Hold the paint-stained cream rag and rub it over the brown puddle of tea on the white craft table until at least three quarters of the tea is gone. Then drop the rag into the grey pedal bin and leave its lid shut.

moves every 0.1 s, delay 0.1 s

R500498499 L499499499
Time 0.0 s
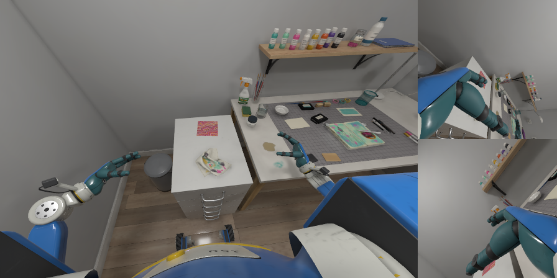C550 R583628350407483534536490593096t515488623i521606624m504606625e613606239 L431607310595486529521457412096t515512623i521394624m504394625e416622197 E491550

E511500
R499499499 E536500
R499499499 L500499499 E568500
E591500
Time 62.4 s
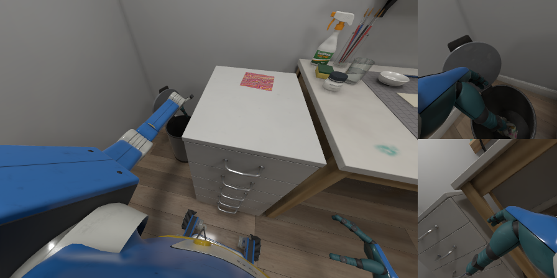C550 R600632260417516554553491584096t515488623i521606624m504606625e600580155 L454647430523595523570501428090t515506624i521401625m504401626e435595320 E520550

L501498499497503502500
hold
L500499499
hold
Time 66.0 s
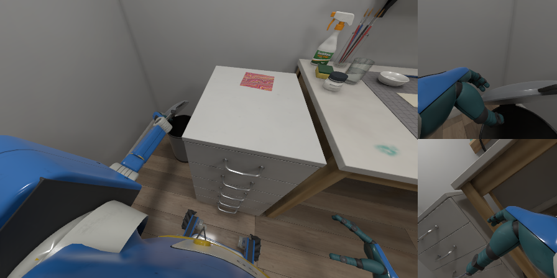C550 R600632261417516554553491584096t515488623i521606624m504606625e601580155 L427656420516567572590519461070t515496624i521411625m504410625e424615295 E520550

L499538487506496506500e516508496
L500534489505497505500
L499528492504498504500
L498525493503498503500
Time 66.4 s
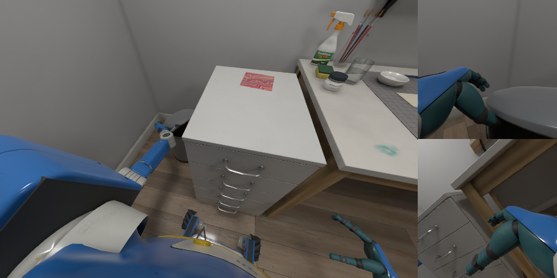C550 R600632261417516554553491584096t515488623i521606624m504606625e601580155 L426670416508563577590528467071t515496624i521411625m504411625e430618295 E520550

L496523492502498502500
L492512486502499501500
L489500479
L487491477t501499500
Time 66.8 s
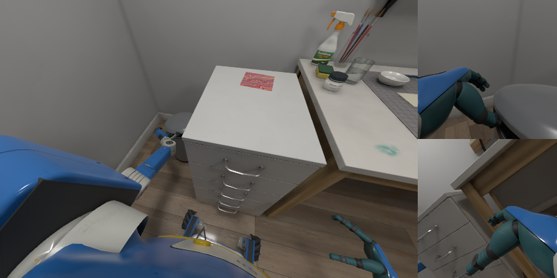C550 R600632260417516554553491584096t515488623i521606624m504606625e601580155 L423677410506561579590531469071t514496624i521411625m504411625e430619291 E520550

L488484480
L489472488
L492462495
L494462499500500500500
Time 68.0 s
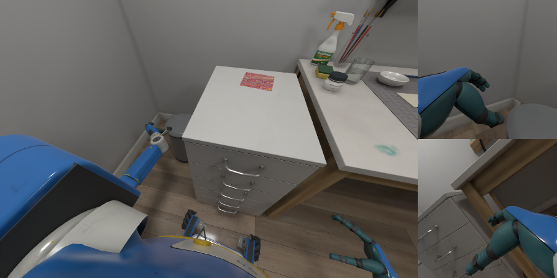C550 R600632261417516554553491584096t515488623i521606624m504606625e601580155 L418658404506561579590531469070t515495624i521411625m504411625e419621280 E520550

hold
hold
hold
hold
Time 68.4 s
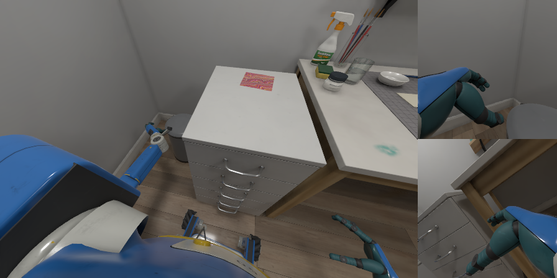C550 R600632261417516554553491584096t515488623i521606624m504606625e601580155 L418658404506561579590531469070t515495624i521411625m504411625e419621280 E520550

done
